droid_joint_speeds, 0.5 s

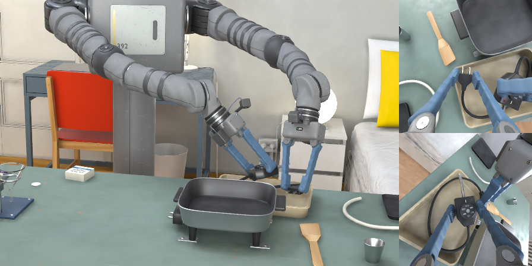R joints 72 -16 -77 30 -107 51 -99, 696 258 92, 29 63 -72, 76 31 58, 54. L joints 77 30 -81 40 -107 71 -64, 784 318 77, 36 -23 -90, -75 -65 -13, 33. Camera 2221 -238 633, -94 20 -27, 20 98 3

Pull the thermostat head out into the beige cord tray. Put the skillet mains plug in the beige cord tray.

[-0.12, 0.01, -0.02, 0.01, -0.01, -0.11, 0.00, 0.65, -0.15, 0.03, 0.06, 0.04, 0.06, -0.16, -0.03, 1.00]
